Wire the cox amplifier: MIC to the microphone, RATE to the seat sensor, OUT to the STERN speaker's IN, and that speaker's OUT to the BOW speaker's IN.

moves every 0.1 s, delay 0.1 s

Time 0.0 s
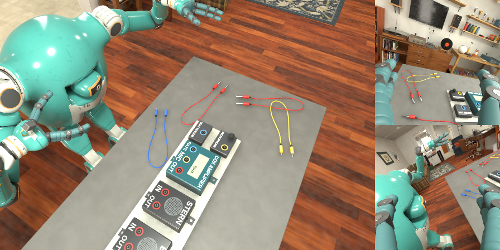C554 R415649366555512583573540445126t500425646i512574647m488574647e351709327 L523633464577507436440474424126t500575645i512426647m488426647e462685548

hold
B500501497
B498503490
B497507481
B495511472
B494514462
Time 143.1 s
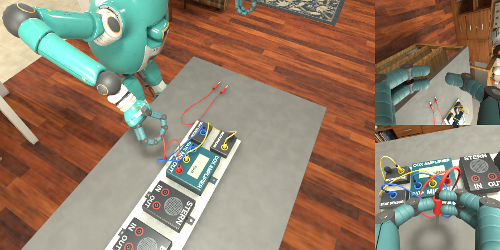C554 R484674357567564462446508416005t500488629i512510631m488511631e385607415 L578666532549573451541432439021t500520630i512481631m488481631e534623633

R497499475491500490500e495517493
R497500483494500493500e493520494
R499500485495500494500e494519493
R500502483494500493500t500523481m500478486
R500506473491500490500
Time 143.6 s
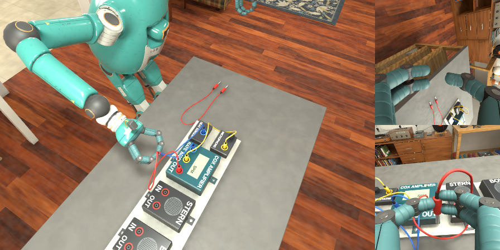C554 R483672343579541455449504414005t500488629i512509631m488511631e381618410 L578666532549572451541432439021t500520630i512481631m488481631e534623633

R501509466488499486500
R502512468487500486500
R503513473489501489500
R505513482493501493500
R505511490497500496500
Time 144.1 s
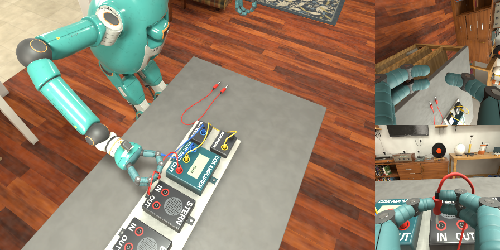C554 R485678327585512449449497414005t500488629i512509631m488511631e393628400 L578666532549573451541432439021t500520630i512481631m488481631e534622633

R503506496
R501501499
hold
hold
R502504500500500502500
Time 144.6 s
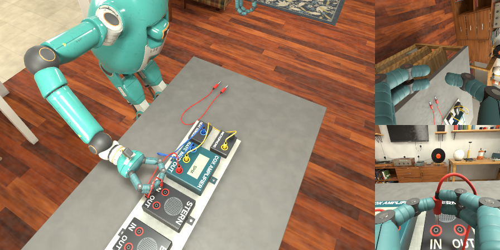C554 R486680325586510449449497414005t500488629i512509631m488511631e394630399 L578666532549573451541432439021t500520630i512481631m488481631e534622633

R504507501500500503500
R505510501500500503500
R504512501500500503500
R502511500500500503500
R501508500
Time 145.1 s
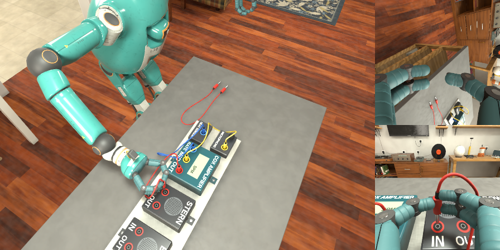C554 R488685326585514449450494414005t500488629i512509631m488511631e396631398 L578666532549573451541432439021t500520630i512481631m488481631e534622633

hold
R500501500
hold
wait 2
R500502500
R500503499501500501500
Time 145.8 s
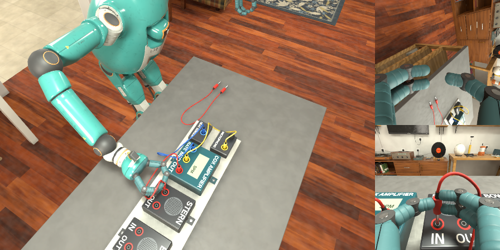C554 R488687326585515449450494414005t500488629i512509631m488511631e397632398 L578666532549573451541432439021t500520630i512481631m488481631e534622633

R501504499
R501504499
R501505500
R501505499
R501506500
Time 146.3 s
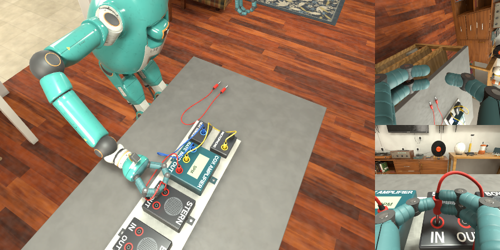C554 R489689325585516450450495414005t500488629i512509631m488511631e398633397 L578666532549573451541432439021t500520630i512481631m488481631e534622633

R500507500
R499505500
R499505500
R499506501
R499507501
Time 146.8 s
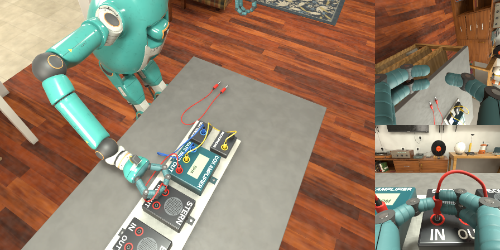C554 R489691325585515449450494414005t500488629i512509631m488511631e399634396 L578666532549573451541432439021t500520630i512481631m488481631e534622633

R499507501
R499507501
R499508501
R499510501
R499511501
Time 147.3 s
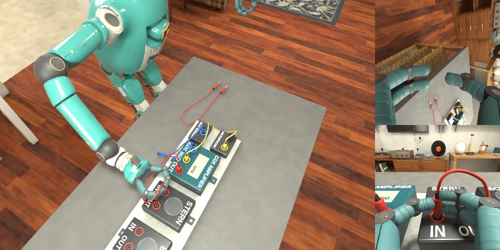C554 R489693325585515449450495414005t500488629i512509631m488511631e400635396 L578666532549573451541432439021t500520630i512481631m488481631e534622633

R499511501
R499511501
R498511501
R498511501
R499512501
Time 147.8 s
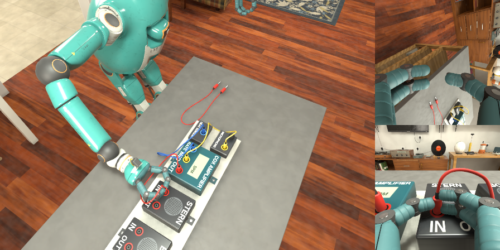C554 R489696325585515449450495414005t500488629i512509631m488511631e401636395 L578666532549573451541432439021t500520630i512481631m488481631e534622633

R499514501
R499516501
R499518501
R498521501
R498523501
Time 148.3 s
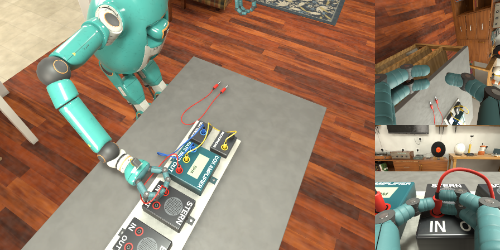C554 R489696325585513449449494414005t500488629i512509631m488511631e401637395 L578666532549572451541432439021t500520630i512481631m488481631e534622633

R498525501
R501502498500500500500
hold
R501503498
R500503498
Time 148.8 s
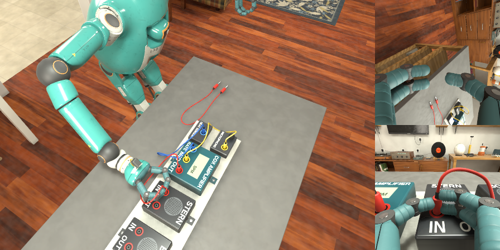C554 R489696325585513449449494414005t500488629i512509631m488511631e401637395 L578666532549573451541432439021t500520630i512481631m488481631e534623633

hold
hold
R501500498 L500501499
R501499498
R501498498
hold
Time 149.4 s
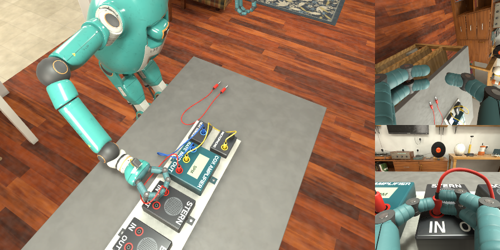C554 R489696325585513449450494414005t500488629i512509631m488511631e401637395 L578666532549573451541432439021t500520630i512481631m488481631e534623633

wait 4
R500499499t500522483i500481487m500480487
R500500500t500511492i500492493m500491493
R498499501500500500500t500497499i500505498m500503498
R496498502t500492501i500509499m500508499
R492496505t500491501i500510500m500509500
R487494508i500507501m500507501
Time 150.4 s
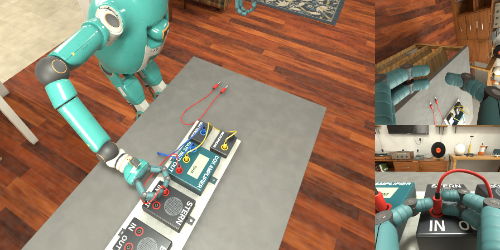C554 R488695326585513449449494414014t500483629i512515630m488515630e400636395 L578666532549573451541432439021t500520630i512481631m488481631e534622633

R478490513t500498500i500502501m500502501
R470486518
R464478522500498500500t500501500i500499500
R462472523500495499500
R467466519499490498500
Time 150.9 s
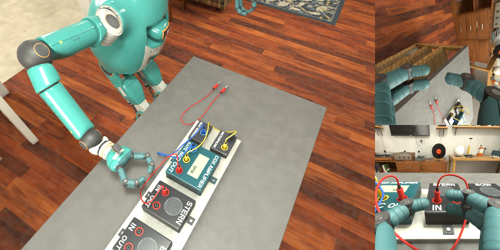C554 R470685336586512451452494413022t500480630i512519631m488519631e387623405 L578666532549573451541432439021t500520630i512481631m488481631e534622633

R474462514499485497500
R482457509499481496500
R488455506499480496500
R494457503499482497500e498497503
R497462500499486497500
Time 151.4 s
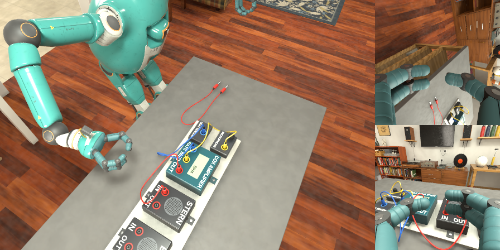C554 R461662341598506481481494402022t500480630i512518631m488519631e382616411 L578666532549573451541432439021t500520630i512481631m488481631e534622633

R499472499500491498500
R501482500500495499500
R501491500
hold
R500500500
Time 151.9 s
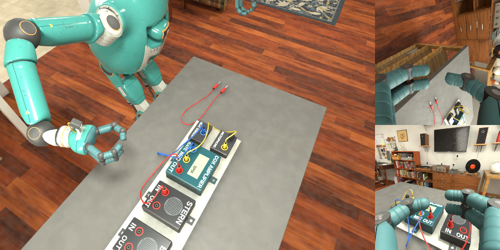C554 R461653341599504490490494401022t500480630i512518631m488519631e382615411 L578666532549573451541432439021t500520630i512481631m488481631e534623633

hold
R500499500500499500500
R503494503499497501500
R506489507497493502500
R512488514492486504500
R519491522489478506500
R525495529485473507500
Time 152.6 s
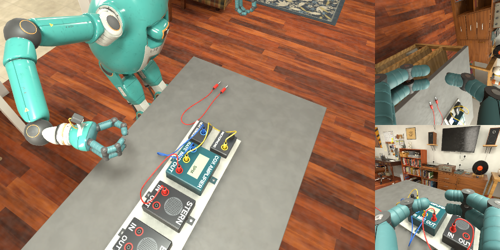C554 R464649345600508501502488401022t500480630i512518631m488519631e384615410 L578666532549573451541432439021t500520630i512481631m488481631e534622633

R530499534483470506500
R532502538481468503500
R532505539481468501500
R532507539481468499500
R533508539481468497500
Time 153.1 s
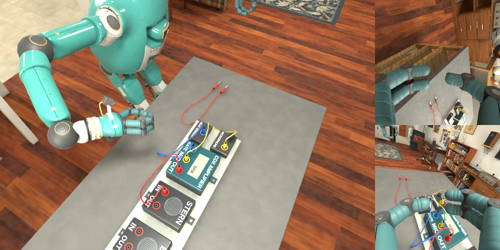C554 R481649367581526553559458431022t500480630i512518631m488519631e396627399 L578666532549573452541432439021t500520630i512481631m488481631e534622633

R533510539480469495500
R532511539480470494500e537516486
R532511539480470493500e540512489
R532511539481470492500e542510492
R532514539481470491500e542509495
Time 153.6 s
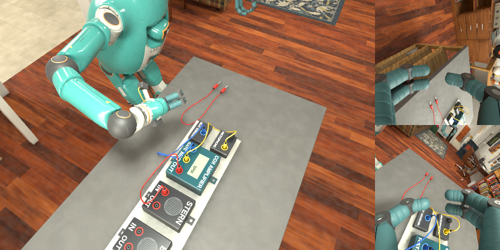C554 R498655390545545577576435493022t500480630i512518631m488519631e417636392 L578666532549573452541432439021t500520630i512481631m488481631e534623633

R531514539481470490500e544507497
R531514538482470489500e542506501
R530515538483470488500e542504503
R529517538483470487500
R529517538482471487500
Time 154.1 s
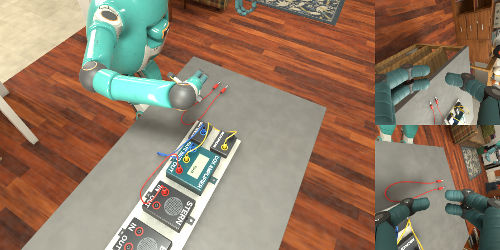C554 R514664411512566574546431555022t500480630i512518631m488519631e440639393 L578666532549573452541432439021t500520630i512481631m488481631e534623633

R529517538482471487500
R528519537483471486500
R527521536483471486500
R526522536483471486500
R525524535483471485500
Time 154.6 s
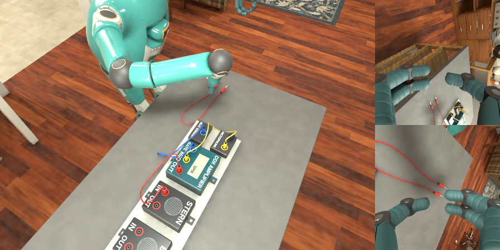C554 R529674431496587549489451586022t500480630i512518631m488519631e460640399 L578666532549573452541432439021t500520630i512481631m488481631e534623633

R524527534483471485500
R522529532483472485500
R520532529484472485500
R516533523486475486500
R511532517489481489500
